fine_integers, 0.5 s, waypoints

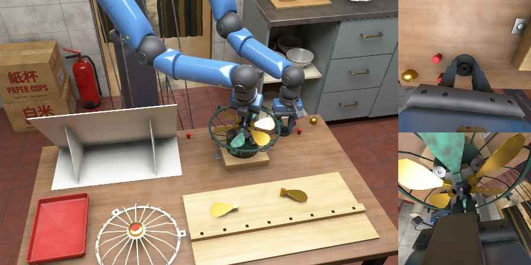R 522 65 142, -21 34 -92, -84 -53 0, 11. L 549 236 18, 0 0 -100, -59 -81 0, 37. Base. Camera 1171 -617 901, -60 45 -67, 60 80 -1
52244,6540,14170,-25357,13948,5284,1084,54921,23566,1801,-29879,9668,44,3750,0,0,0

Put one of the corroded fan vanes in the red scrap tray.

53797,5038,22247,-25350,13949,5280,0,54945,25375,6063,-29878,9668,34,3750,-2,-4,-2
